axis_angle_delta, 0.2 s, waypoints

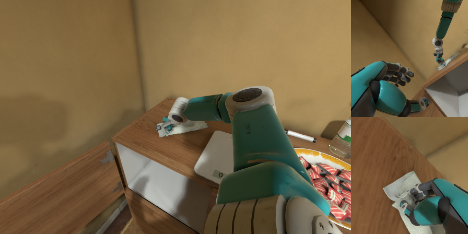R 352 -460 810, 3 -2 -100, 84 -55 4, 0, tips 11 30 79, 13 40 82, 3 40 82, -9 39 81, -18 40 72. L 290 -9 860, 8 -82 -56, -27 52 -81, 34, tips 10 -9 82, 14 -53 83, 2 -53 83, -8 -54 80, -18 -55 72. Head -60 33. Camera 98 -79 1178, 42 -73 -55, -87 -50 0

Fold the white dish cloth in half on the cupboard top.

right position: 0.4 -0.3 0.1; rotation: -0.54 -0.80 -0.25 0.3; thumb: 0.1 0.8 -0.3; index: 0.0 -0.8 -0.2; middle: 0.0 -0.4 -0.1; ring: 0.0 -0.3 0.0; little: 0.0 -0.3 0.0
left position: 0.0 0.0 0.0; rotation: -0.56 0.20 0.81 0.6; gripper: 3.4; thumb: 0.0 0.0 0.0; index: 0.0 0.0 0.0; middle: 0.0 0.0 0.0; ring: 0.0 0.0 0.0; little: 0.0 0.0 0.0
